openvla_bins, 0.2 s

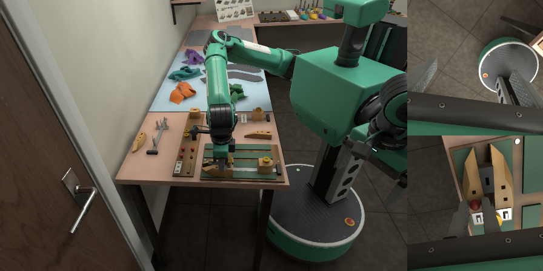R 65 106 841, 7 78 63, 11 -63 77, 20. L 354 101 526, 7 77 63, -37 -56 74, 110. Base. Camera 1492, -7 -78 -63

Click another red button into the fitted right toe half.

127 122 123 128 128 128 46 128 128 128 128 128 128 255 128 128 128
